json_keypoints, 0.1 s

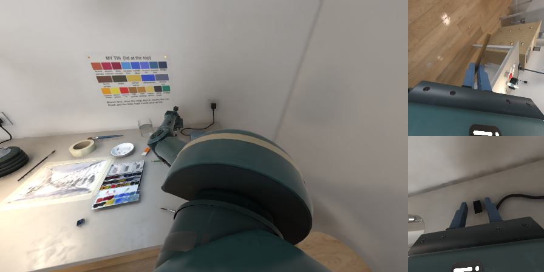R 461 -810 21, 30 -62 -72, -91 -41 -2, 40. L 396 395 147, 71 -2 -70, 64 -39 66, 8. Base. Head -74 33. Camera 53 -86 485, 23 -81 -55, -96 -27 0
{"right": {"points": [426.0, -735.6, 107.9, 488.7, -797.9, 21.4, 434.1, -822.8, 20.4]}, "left": {"points": [310.3, 397.6, 231.3, 404.6, 389.2, 156.2, 386.4, 400.2, 137.5]}, "base": [0.0, 0.0, 0.000], "head": [-1.296, 0.579]}

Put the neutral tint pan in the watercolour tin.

{"right": {"points": [425.8, -735.7, 107.9, 488.6, -798.0, 21.4, 433.9, -822.8, 20.5]}, "left": {"points": [310.3, 397.6, 231.3, 401.9, 390.8, 153.5, 389.1, 398.6, 140.3]}, "base": [0.1, 0.1, 0.000]}
